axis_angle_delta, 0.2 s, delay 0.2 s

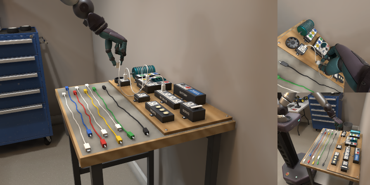R 580 122 953, -1 -19 -98, 100 0 0, 2, tips 17 34 124, 16 57 126, 6 45 63, -10 43 56, -22 42 51. Base. Camera 265 -842 1190, 36 87 -34, 92 -39 -2

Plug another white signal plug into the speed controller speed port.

position: 6.6 -3.1 1.0; rotation: -1.00 -0.02 0.00 20.7; gripper: 0.0; thumb: 0.2 2.2 -0.9; index: 0.5 -2.2 -1.0; middle: 0.0 0.0 0.0; ring: 0.0 0.0 0.0; little: 0.0 0.0 0.0
base: 0.0 0.0 0.0
